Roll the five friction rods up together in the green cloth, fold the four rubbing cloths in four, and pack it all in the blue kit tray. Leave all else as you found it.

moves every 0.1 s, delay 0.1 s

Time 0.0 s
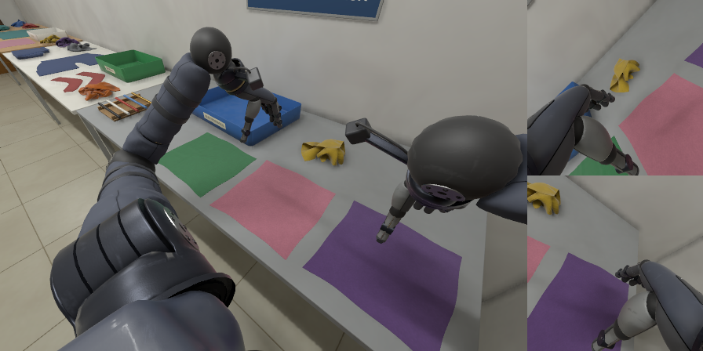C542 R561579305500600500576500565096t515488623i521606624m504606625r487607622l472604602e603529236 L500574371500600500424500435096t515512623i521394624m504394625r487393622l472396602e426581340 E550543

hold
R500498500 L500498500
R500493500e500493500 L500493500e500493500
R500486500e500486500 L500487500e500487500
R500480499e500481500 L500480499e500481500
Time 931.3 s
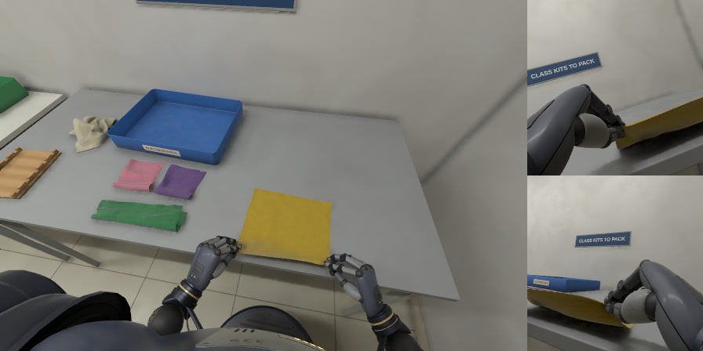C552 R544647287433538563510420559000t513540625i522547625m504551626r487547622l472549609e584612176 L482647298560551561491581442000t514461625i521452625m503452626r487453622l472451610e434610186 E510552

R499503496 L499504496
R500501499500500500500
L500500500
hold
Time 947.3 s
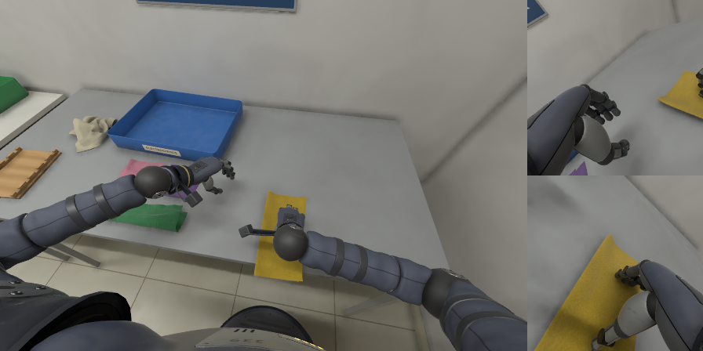C552 R515658317500600502516498599096t516489623i521604625m504604625r487605622l472600605e589616266 L471633344529594517446531421040t515481624i521426625m504426625r487425622l472424609e378590270 E510552

R501502498 L499501495501501500500
R501501498t500501500m500501500 L498502485503501499500
R500500499t500502500m500501500 L498503475504502498500i500499500r500499500l500499500
R500497499m499500500 L497504466506503498500
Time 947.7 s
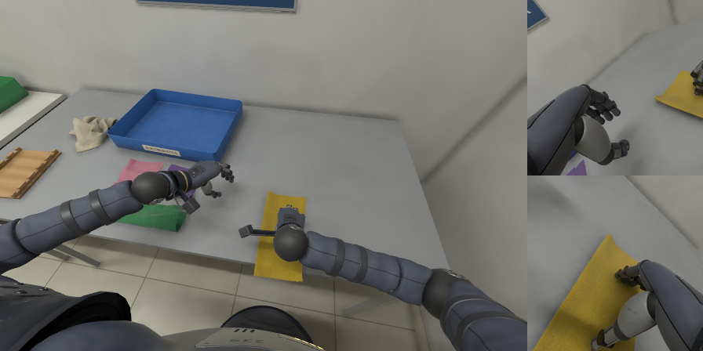C552 R515657316500600502516498599096t516490623i521604625m504604625r487605622l472600605e589616266 L470634338531593520445535424040t515481624i521426625m504426625r487425622l472423609e376589265 E510552

R501495499500499500500t499501501m500499500 L497504462507503498500t500501500m500499500l500499500
R501495499500498500500 L498504461507503497500
R501495499i500499500r500499500 L498505462507503497500i500499500m500499500r500499500l500499500
R501494499500499500500 L498506461507504497500
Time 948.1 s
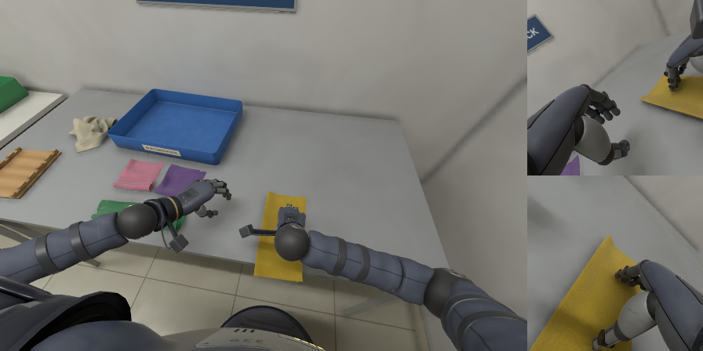C552 R515655316500600502514498599096t515491624i521603625m504604625r487604622l472600605e589616266 L469635322535589529444545431041t515481624i521425625m504425625r487424622l472422609e372588249 E510552

R501493498500499500500 L499507461508504497500t500501500i500499500m500499500l500499500
R501493498500498500500 L499508461509504497500
R501492497501497500500t500501500i500499500m500498500r500499500l500501499 L500509463509505496500t500502500i500499500m500499500r500499500l500499500
R502491495503496500500 L503510467510505495500
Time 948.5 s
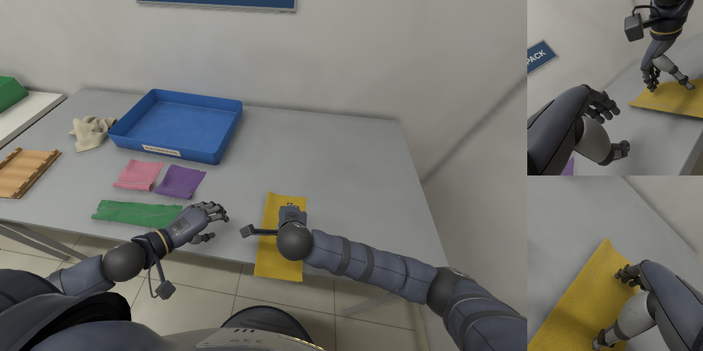C552 R516652315500600503512497599096t515491624i521602625m504603625r487603622l472600605e591615267 L469638306542582538442556441043t514482624i521424625m504424625r487424622l472421609e376590226 E510552

R504491492506494500500t500503501i500497501m500499500r500497500l499500500 L505510474509505494500i500499500m500499500r500499500l500499500
R508491488510491501500t500509502i500494501m500498500r500497500l499501500e524492490 L506510481507504494500
R512491482513489502500t500502500i500498500m500499500r500495500l499500500 L507510487505503494500r500499500
R516490476513489502500t500505500i500498500m500498500 L509509489504503494500
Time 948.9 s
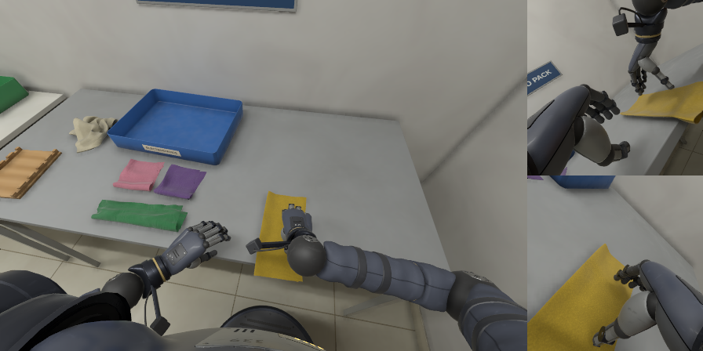C552 R519648310497599517499483599086t515498625i521597626m504601625r487600622l472598606e600612262 L472642297551574544444568452045t514483624i521423625m504423625r487423622l472421609e383594212 E510552

R518490472513489501500t500499499i500499500m500496500r500497500l500498501 L509509489504504495500t501501500i500499500l500499500
R518491470513489501500t499502499i500496500m500495500r500497500l500499500 L509509490504503495500
R518493469513489502500t499503499m500495500r500495500l500499501 L509510492504503494500m500499500r500499500
R517494470513489502500t500504500i500497500m500495500l500499501e534477465 L509510492504503494500
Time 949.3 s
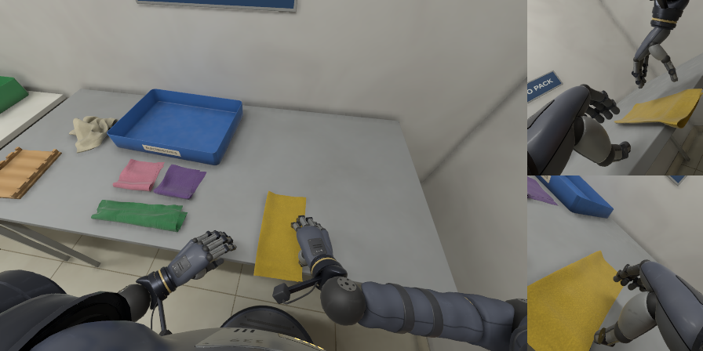C552 R527644298491593535484464592080t515500624i521594626m504596625r487595622l472597606e616606248 L476646293559566546448575459046t515484624i521422625m504423625r487422622l472420609e388599209 E510552

R513495473513489502500t500505500i500496500m500495500r500495500l501495502 L509510492505503494500e515513494
R508497476513488502500m500495500l501497501 L509510492505503494500e515513495
R504500479513489503500t500504500i500496500m500495500r500496500l500496502 L509511492504503495500e513512498
R502503483514491505500t500501500i500501500m500499500 L509510492503503495500e511511499
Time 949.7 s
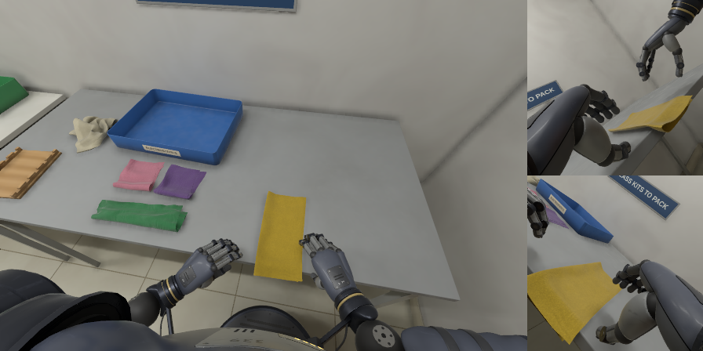C552 R530642288481584550471446579070t515505624i521590626m504590625r487589622l473590609e626597235 L480650290567557548453582467047t515484624i521422625m504422625r487421622l472420609e394604207 E510552

R500507485514492507500t500507500i500498500m500499500r500497500l499498500 L509510493502502495500t500501500i500499500l500499500
R500510486513492508500t500503500m500497500l500498500 L508511493503502496500
R500514487513491508500t500503500i500497500m500495500r500497500l500497500 L509511492503502496500
R500517488514491508500t500501500i500496500r500497500 L509511492503503495500
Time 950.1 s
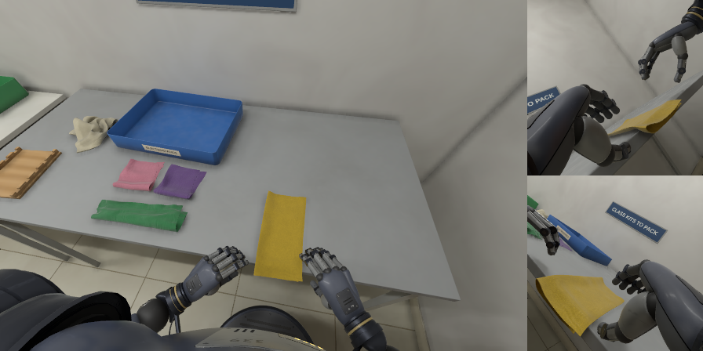C552 R530645282465570563469428563063t515509624i521588626m504586625r487586622l472587609e627596229 L485654286572550548458587472048t515485624i521421625m504422625r487421622l472419609e400609207 E510552

R499520488514491508500t500503500m500496500r500496500l500497500 L509511493503503495500m500499500r500499500
R499523489513492508500i500496500 L508511494503502496500
R499525489513492508500t500504500i500496500m500496500r500497500l500497500 L508511494502502496500
R499527490513492508500i500496500 L509511494502502495500
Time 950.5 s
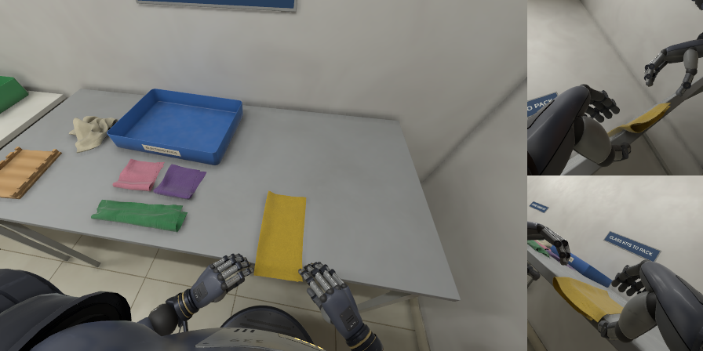C552 R529655277450551570472414543055t515512624i521583626m504582625r488582622l472584609e623602231 L489659283577543547463590478048t515485624i521421625m504421625r487421622l472419609e404613208 E510552

R499525492511492506500t500501500i500499500m500499500r500498500l500498500 L508510495502502496500t500501500i500499500l500499500
R500519495508494504500t500507500i500497500m500498500 L506507496502502497500
R500511498505497503500t500501500i500498500m500499500r500499500 L503504498
Rt500505500i500496500m500498500
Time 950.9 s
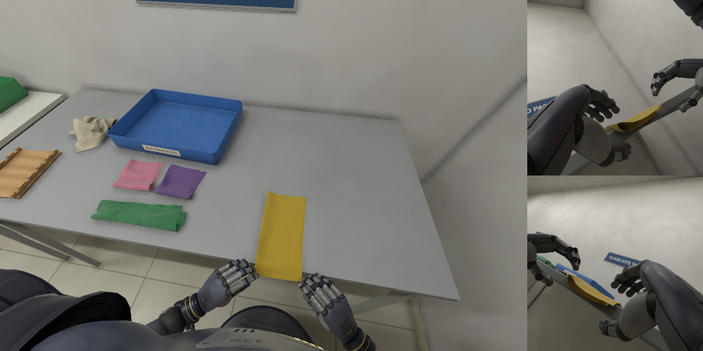C552 R529662275440537571476407528048t515517624i521580626m504580625r488580622l472582609e617609234 L491662282580538547467593481049t515485624i521421625m504421625r487421622l472418609e408616210 E510552

R500501500t500498500i500499500m499500500
hold
Rt500497500i500501500
R499499503t500499500r500499500 L501501502i500501500l500501500
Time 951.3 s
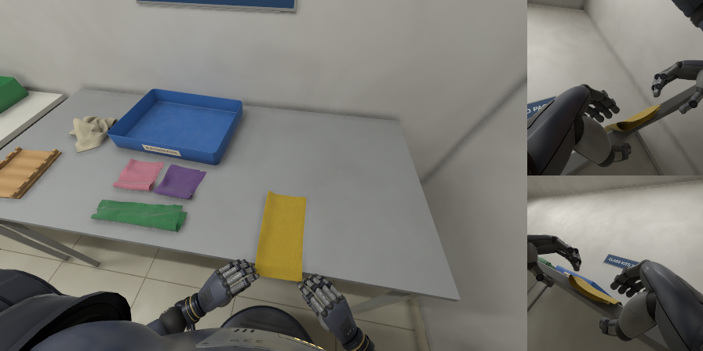C552 R529663275440537571476407528049t515515624i521579626m503579625r488580622l472582609e617609234 L491662282580538547467593481050t515485624i521421625m504421625r487421622l472418609e408616210 E510552

R497499509m501500500 L504501506500499500500
R496499513i500499500m501499500r500499500l500499500 L506501509t500499500m500501500r500501500
R496499514 L507501511
R496499513t500501500m500499500r500499500 L507500510t500497500i500501500
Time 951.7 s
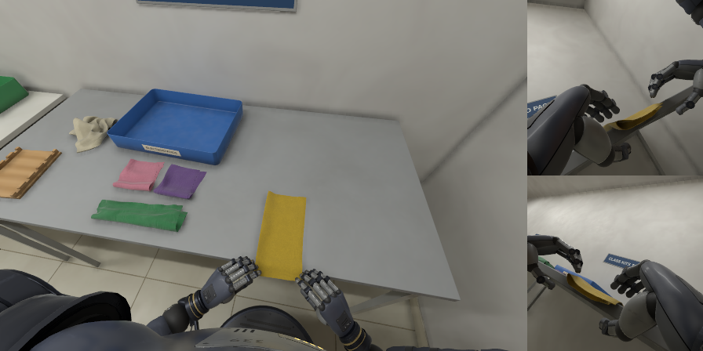C552 R527662279440537571476407528048t515515624i521578626m504579625r488579622l472581609e616609236 L493662285580538547467593481048t515485624i521421625m504422625r487421622l472419609e410618212 E510552

R495499510 L508500507t500499500
R494499508l500499500 L509500505l500501500
R493499508 L509499505
R493500508t500501500i500499500m500499500r500499500 L508499506m500501500
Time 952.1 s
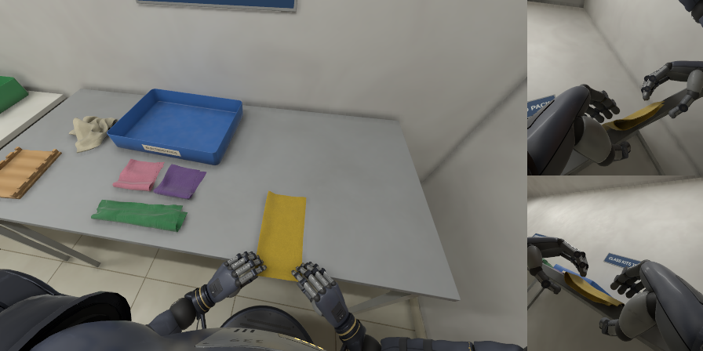C552 R524662284440537571476407528047t515516624i521578626m504578625r488579622l472580609e615610238 L497662288580538547467593481047t515484624i521422625m504422625r487421622l472420609e412620214 E510552

R494500508 L508499506
R496499506t500502500i500498500r500497500l500497500 L506499504t500499500i500501500r500503500l500503500
R498497502t500507499i500496499m500498499 L503497501t500493500i500504500m500501500
R499496499t500505500i500495500m500495500r500495500l500495500 L501496499t500496500i500505500m500505500r500505500l500505500
